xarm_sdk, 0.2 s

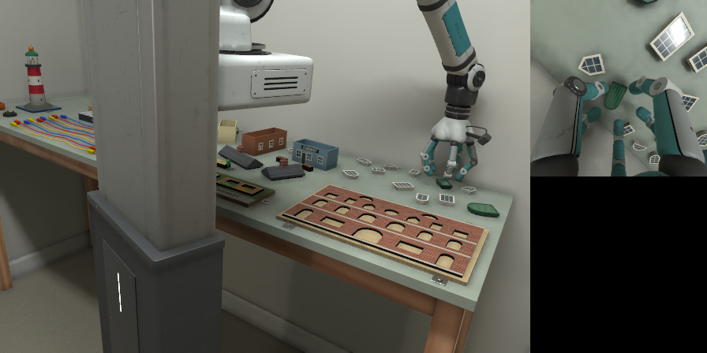R 685 -124 892, -1 0 -100, -33 95 1, 59, tips 0 -38 147, 36 -12 146, 22 31 146, -22 31 146, -36 -11 147. Base. Camera -372 -625 1244, 61 71 -35, 77 -63 6
arm.set_servo_cartesian([685.1, -124.4, 892.5, 179.7, -0.3, -161.0])
arm.set_gripper_position(319)
arm.move_thumb(0.0, -37.7, 146.8)
arm.move_index(36.1, -11.5, 146.3)
arm.move_middle(22.1, 30.6, 146.3)
arm.move_ring(-22.1, 30.6, 146.3)
arm.move_little(-36.1, -11.5, 146.7)
base.move(0.0, 0.0, 0.0)

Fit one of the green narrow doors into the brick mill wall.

arm.set_servo_cartesian([688.5, -124.5, 885.4, 179.8, 0.0, -160.8])
arm.set_gripper_position(320)
arm.move_thumb(0.0, -37.7, 147.1)
arm.move_index(36.3, -11.9, 146.1)
arm.move_middle(22.2, 30.7, 146.1)
arm.move_ring(-22.2, 30.7, 146.1)
arm.move_little(-35.6, -11.8, 147.0)
